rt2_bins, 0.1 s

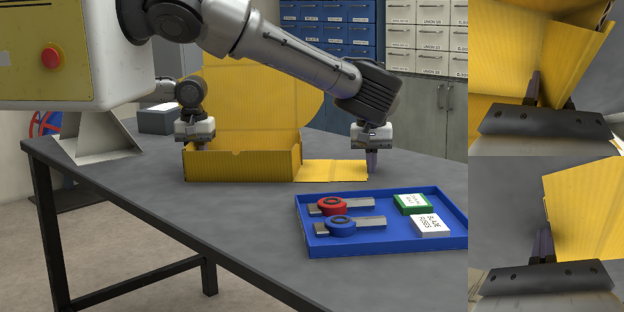R 541 -461 12, 0 0 -100, -16 99 0, 0. L 471 -33 35, 0 1 -100, -16 99 1, 23. Base. Camera -908 -695 484, 89 36 -28, 36 -93 -7

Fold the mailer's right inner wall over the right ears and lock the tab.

0 128 128 131 128 128 128 255 128 128 128 128 128 128 198 128 128 128
